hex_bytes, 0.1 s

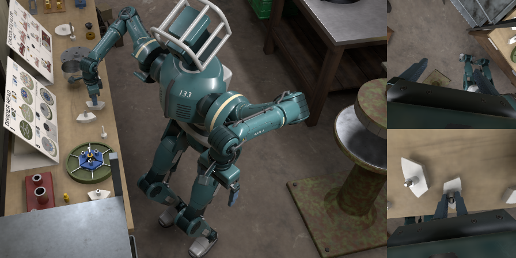R -398 1385 1453, 0 100 0, -35 0 94, 18. L 110 1011 714, 0 100 0, -70 0 72, 110. Base. Camera 1426, 3 73 68, 100 -4 0

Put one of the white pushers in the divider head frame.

800800800800800800FFF800800800800800800000800800800
